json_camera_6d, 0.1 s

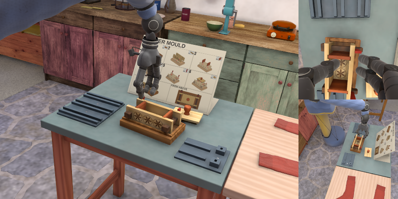R -14 -32 1204, -9 91 41, 50 -32 81, 39, tips 0 -31 176, 15 32 179, -15 29 178. Base. Camera 652, 7 -89 -45
{"arm": {"position": [-0.014, -0.032, 1.204], "rotation": [-0.863, -0.280, 0.420, 0.496, -0.318, 0.808], "gripper": 0.039, "thumb": [0.000, -0.031, 0.176], "index": [0.015, 0.032, 0.179], "middle": [-0.015, 0.029, 0.178]}, "base": [0.000, 0.000, 0.000]}

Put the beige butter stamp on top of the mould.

{"arm": {"position": [0.026, -0.042, 1.207], "rotation": [-0.876, -0.271, 0.399, 0.474, -0.332, 0.815], "gripper": 0.038, "thumb": [0.000, -0.031, 0.176], "index": [0.015, 0.029, 0.178], "middle": [-0.015, 0.029, 0.178]}, "base": [0.000, 0.000, 0.000]}
